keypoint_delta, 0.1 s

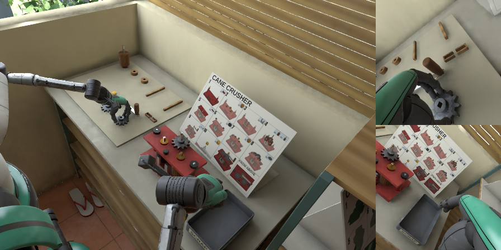R 77 583 338, -1 100 0, 65 0 76, 96, tips 15 -12 123, 23 106 124, 6 106 125, -10 40 66, -21 39 60. L -225 813 887, -1 100 -1, -61 -1 -79, 43, tips 15 -19 124, 24 -78 125, 6 -76 125, -10 -41 60, -21 -40 54. Base. Camera 846, 6 68 73, 100 -9 0

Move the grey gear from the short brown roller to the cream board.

R500500500t500500500i500500500m500500500r500500500l500500500 L500500500497500497503500504t500501500i500496500m500499500r500501502l501501503
